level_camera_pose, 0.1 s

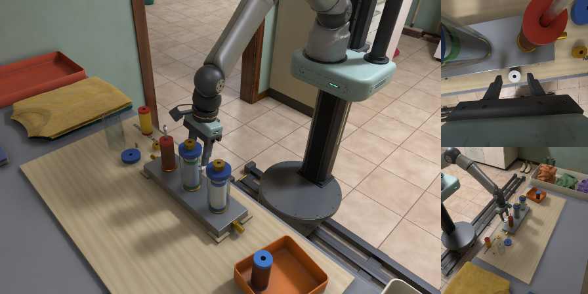R -54 624 737, -15 98 -12, -63 0 78, 53. Base. Camera 688, 1 63 78, 100 -1 0
R487656434485598488437500578053 B500500500

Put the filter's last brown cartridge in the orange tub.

R482644433480597484437500578053
